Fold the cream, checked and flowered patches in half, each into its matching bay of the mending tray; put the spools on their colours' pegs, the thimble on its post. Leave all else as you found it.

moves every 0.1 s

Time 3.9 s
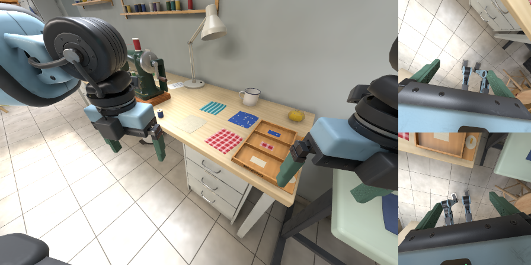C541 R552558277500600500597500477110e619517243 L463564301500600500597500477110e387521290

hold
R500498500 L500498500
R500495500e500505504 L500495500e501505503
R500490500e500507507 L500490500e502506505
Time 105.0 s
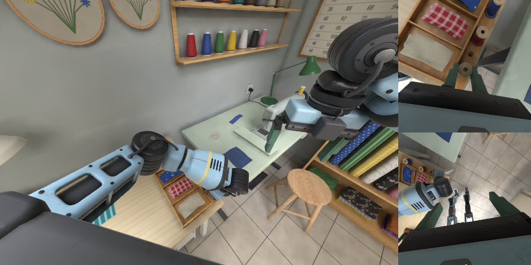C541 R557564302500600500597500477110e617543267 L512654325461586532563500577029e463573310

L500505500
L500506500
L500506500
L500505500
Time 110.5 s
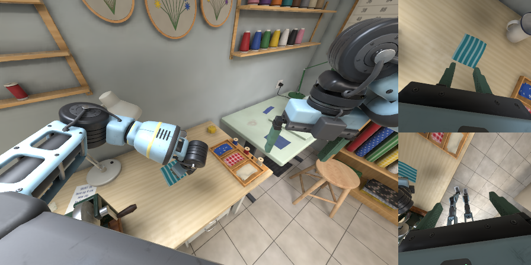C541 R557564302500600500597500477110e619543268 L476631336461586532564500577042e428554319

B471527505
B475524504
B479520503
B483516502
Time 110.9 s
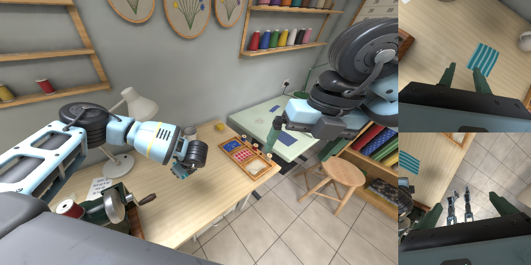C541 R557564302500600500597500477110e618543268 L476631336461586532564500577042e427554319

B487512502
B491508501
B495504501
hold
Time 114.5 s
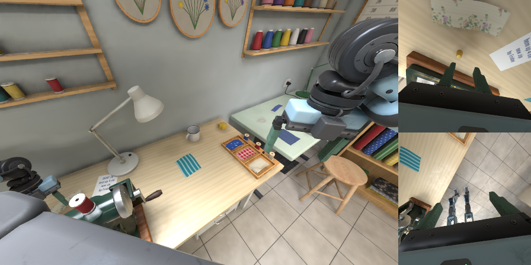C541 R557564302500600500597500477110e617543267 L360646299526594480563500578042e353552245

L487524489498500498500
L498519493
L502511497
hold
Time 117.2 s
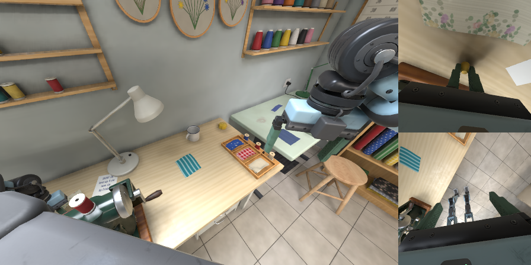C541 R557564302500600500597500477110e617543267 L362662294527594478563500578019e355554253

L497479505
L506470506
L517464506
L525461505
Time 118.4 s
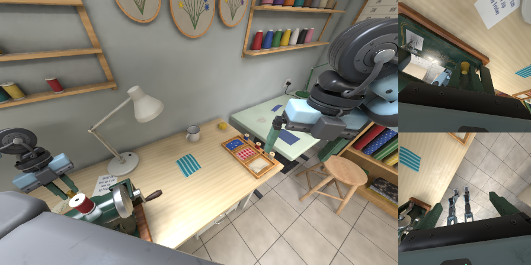C541 R557564302500600500597500477110e617543267 L394612301526594479563500578019e353548240

L538467514500498500500
L540474519499496500500
L541482524499494499500
L542490528500493499500
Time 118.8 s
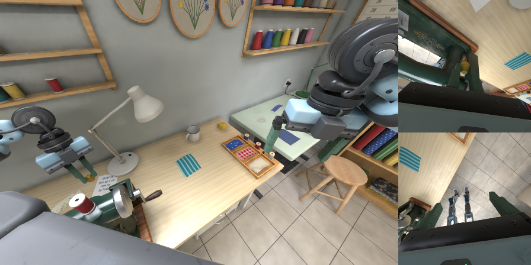C541 R557564302500600500597500477110e617543267 L412601309528594480557500582019e354549253

L542496531501492500500
L542501533501491500500
L542504533501490500500
L543507529500489500500e519500539
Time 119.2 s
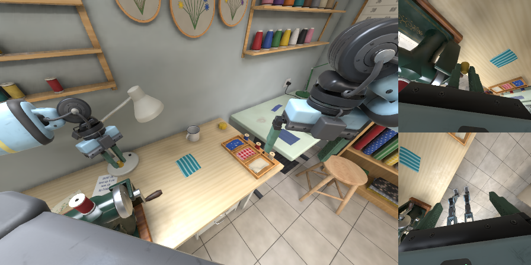C541 R557564302500600500597500477110e617543267 L431602323530594484545500589019e361550272

L545509525500488499500e521500536
L546511520501487499500e521501532
L548515514501485500500
L548518508501484500500
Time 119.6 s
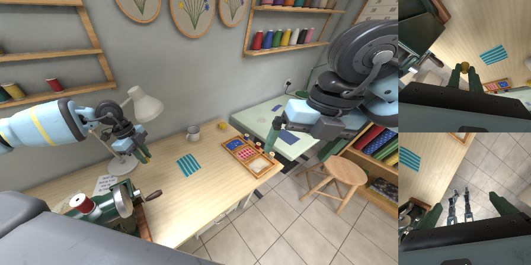C541 R557564302500600500597500477110e617543267 L452608331533594491525500597019e371551287

L549519503501484500500
L548520499500484500500
L548520498500483499500e527507525
L547521498501483499500e530507525
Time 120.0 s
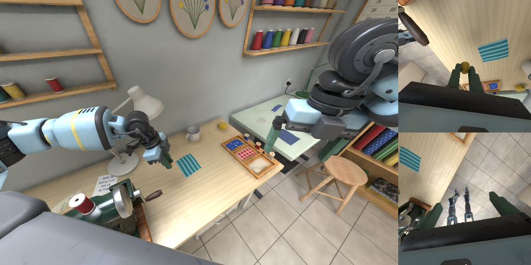C541 R557564302500600500597500477110e617543267 L473617330534594499501500600019e382554299

L547520498501483500500
L547520498500483500500
L547520498500483500500
L545520498501484500500
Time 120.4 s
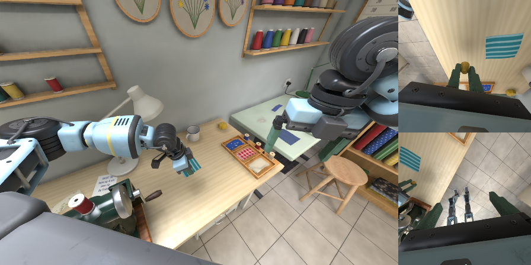C541 R557564302500600500597500477110e617543267 L494625329533594508476500597019e398559309

L541518498501486500500
L531514498500489499500
L521509499500492499500e521505505
L510504500
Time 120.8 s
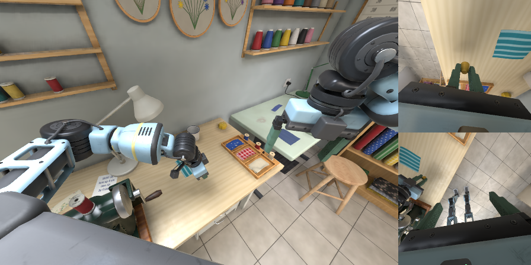C541 R557564302500600500597500477110e617543267 L506631329532594513462500592019e412564314

L503501500
hold
hold
hold
hold
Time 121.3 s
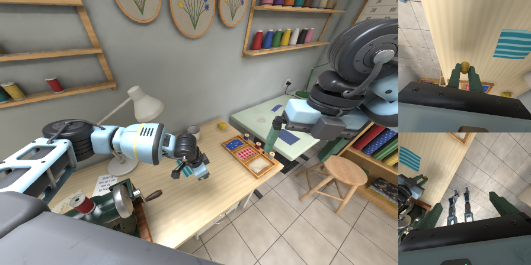C541 R557564302500600500597500477110e617543267 L506631329532594513462500592019e413564314

B501499500
B504496500
B508492500
B512488500
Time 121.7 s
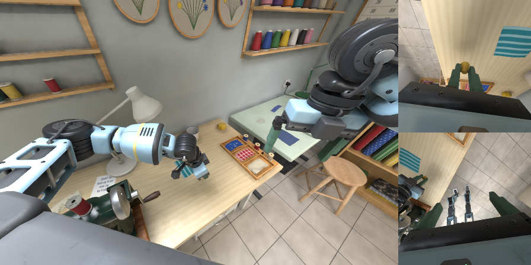C541 R558564302500600500597500477110e616543267 L507631329532594513462500592019e413564314

B515484499
B519481499
B523478499
B526475499
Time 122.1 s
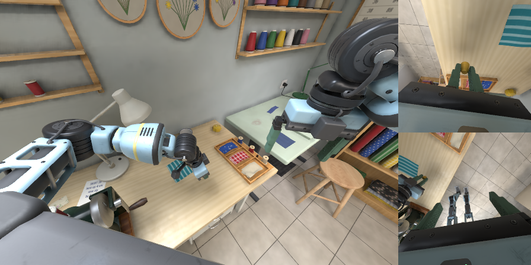C541 R557564302500600500597500477110e615543266 L507631329532594513462500592019e412564313

B528472499
B531469499
B533466499
B535465499
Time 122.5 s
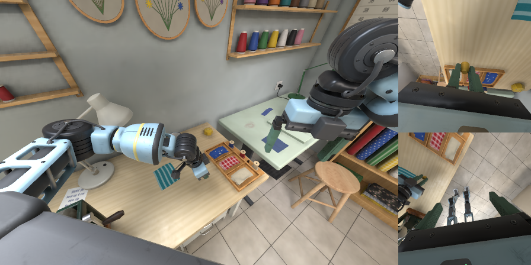C541 R557564302500600500597500477110e614543266 L506631329532594513462500592019e411564313

B536464499
L500500500500499500500 B537463499
L500500500 B537462499
B538462499
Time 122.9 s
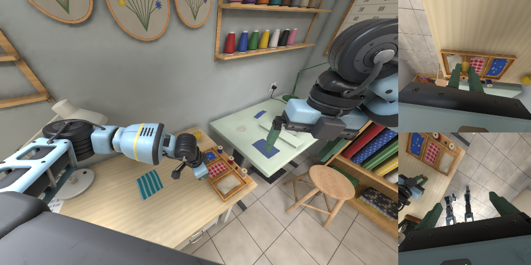C541 R557564302500600500597500477110e614543265 L506631329532594513461500592019e411564312

B538463499
B537464499
B535464499
B533466499
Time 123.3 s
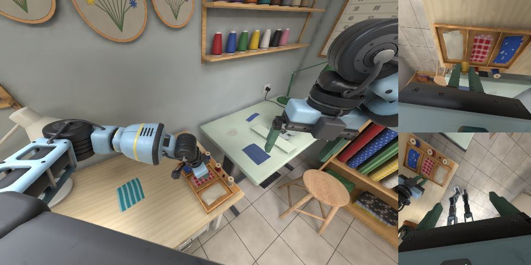C541 R557564302500600500597500477110e614543265 L506631329532594513461500592019e411564312

B532468499
B530470499
B527472499
B524476499
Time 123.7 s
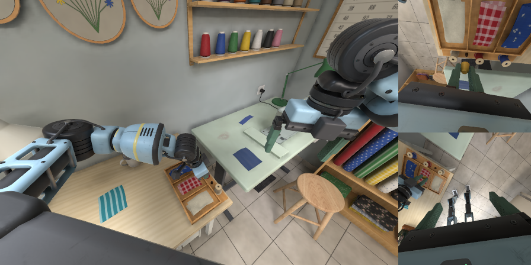C541 R557564302500600500597500477110e615543266 L506631329531594513461500592019e411564313

B521479500
B518483500
B514487499
B510490499
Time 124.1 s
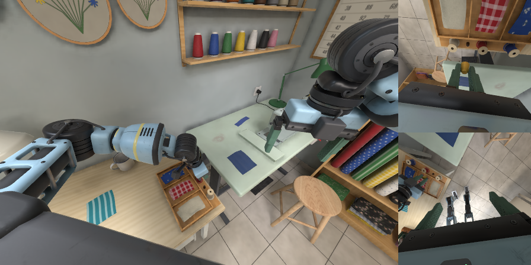C541 R557564302500600500597500477110e616543266 L506631329531594513461500592019e412564313

B506494500
hold
hold
hold
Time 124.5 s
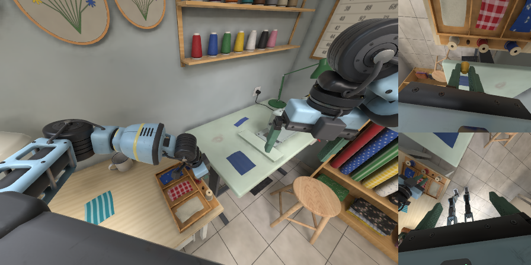C541 R557564302500600500597500477110e617543267 L506631329532594513461500592019e414564314

hold
hold
L500508500
L499518500
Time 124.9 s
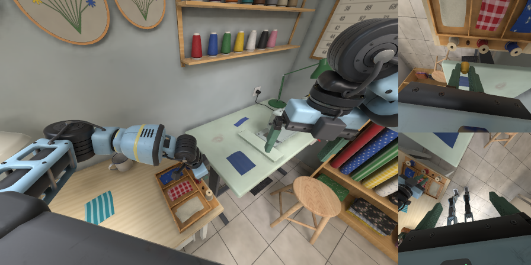C541 R557564302500600500597500477110e617543267 L506634329532594513461500592019e413565314

L498528501
L498534501
L499536501
L499533501
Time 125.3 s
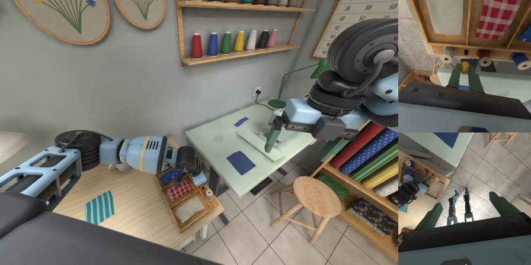C541 R557564302500600500597500477110e617543267 L506648329532594513461500592019e415572312

L499527500
L499519500e505507499
L500510500
hold
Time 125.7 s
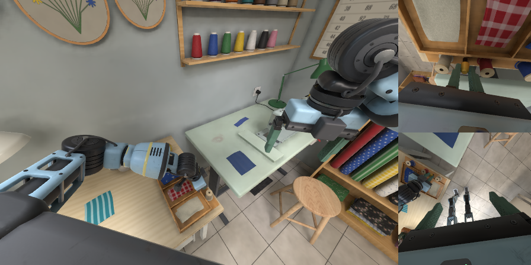C541 R557564302500600500597500477110e617543267 L506655329532594513461500592019e416576312

hold
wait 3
L500502500
L501504499
L501506499
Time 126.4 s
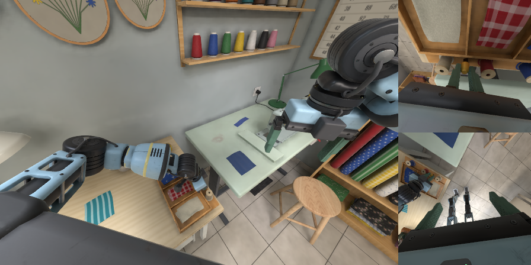C541 R557564302500600500597500477110e617543267 L506656329532594513461500592019e417577311

L500506500
L499505500
L500505500
L500505500
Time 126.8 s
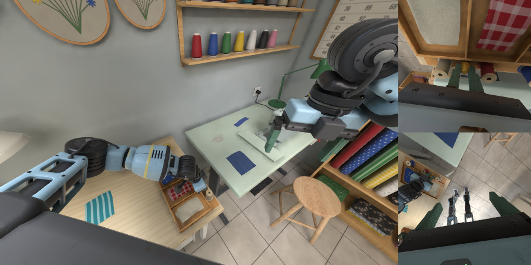C541 R557564302500600500597500477110e617543267 L506659329532594513461500592019e417578311

L500505500
L500504500
L500505500
L500505500
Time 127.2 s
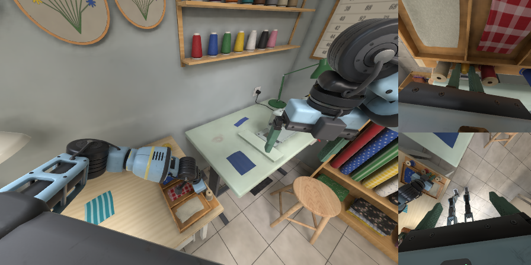C541 R557564302500600500597500477110e617543267 L506660329532594513461500592019e418579311

L499505500
hold
L500500500
hold
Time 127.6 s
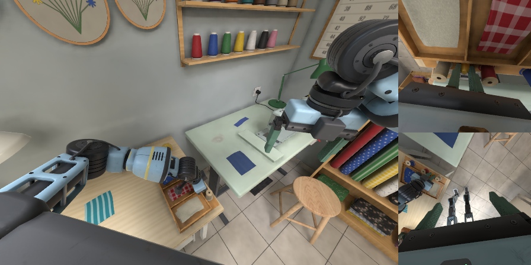C541 R557564302500600500597500477110e617543267 L506660329532594513461500592019e417579311

L500500500
hold
hold
hold
L499500500500500500510
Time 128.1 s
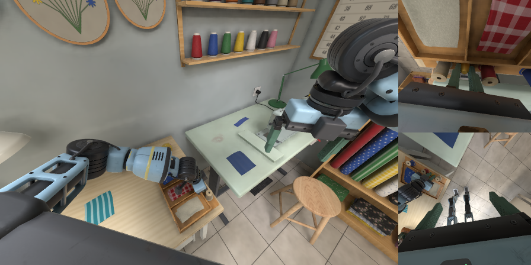C541 R557564302500600500597500477110e617543267 L506660329532594513461500592019e418579311

L499500500500500500509
hold
hold
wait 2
L500496500
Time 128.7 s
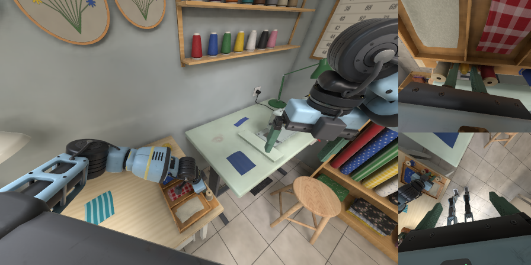C541 R557564302500600500597500477110e617543267 L506660329532594513461500592028e417579311

L500487500
L500476500
L498466500500500501500
L491463499499501502511
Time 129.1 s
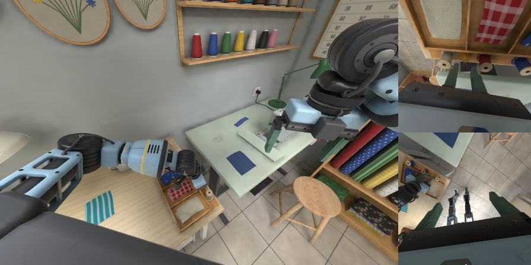C541 R557564302500600500597500477110e617543267 L505648329531594513461500592028e415575312

L475468498498502503500
L460474496498503504520e468476495
L452478496498503506500
L449481495498503506512
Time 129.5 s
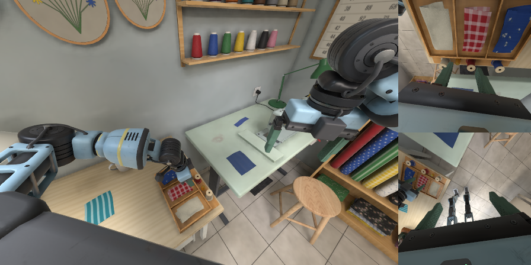C541 R557564302500600500597500477110e617543267 L487637327525596510465499594059e402565310

L449482495497503506500
L450482495497503506511
L452483496497504507500
L458485496498503506505e474484482
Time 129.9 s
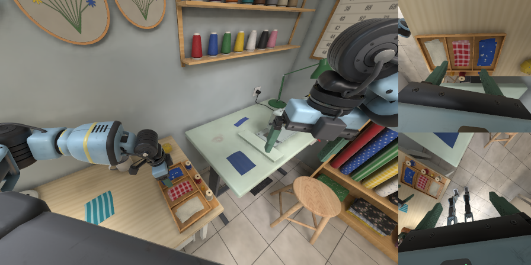C541 R557564302500600500597500477110e617543267 L466629326516599505470500595080e386558301

L468489497498502504500
L479493498499501503500
L491497499
hold
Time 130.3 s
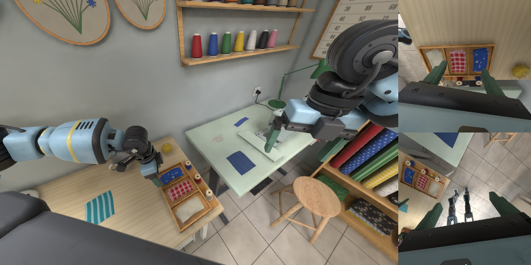C541 R557564302500600500597500477110e617543267 L458627325513599504471500596080e380555297

hold
hold
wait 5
L499500500
hold
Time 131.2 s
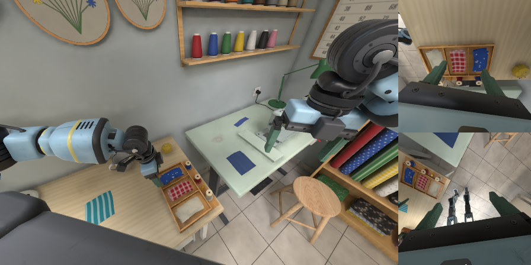C541 R557564302500600500597500477110e617543267 L458627325513599504471500596080e380555297

L500500500
hold
hold
hold
